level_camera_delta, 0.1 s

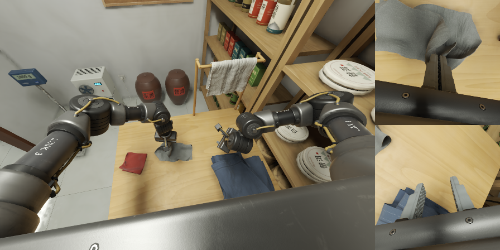R 181 639 369, -9 82 56, 53 -44 73, 42. L -113 721 380, 0 100 6, -100 -1 8, 2. Base. Head -9 54. Camera 1624, 0 81 58, 100 0 0

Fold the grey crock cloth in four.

R500500500 L524504498500500500503 B500500500 E499500
